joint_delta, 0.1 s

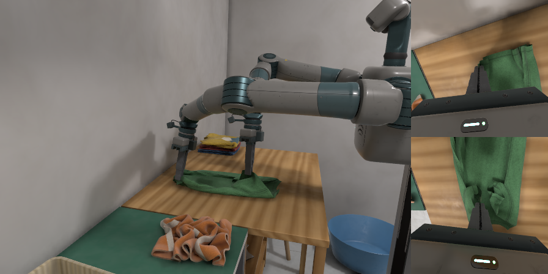R joints 104 16 -115 113 -87 56 -74, 502 21 838, 0 16 -99, -20 -97 -16, 3. L joints 93 6 -116 58 -85 71 -134, 775 65 797, 14 12 -98, -11 -98 -14, 2. Torso joints 633. Base. Camera 333 1151 1254, 28 -93 -24, -96 -30 1

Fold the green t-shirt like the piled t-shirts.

R503552489541484485516502 L499462487471492520525498 B500500500
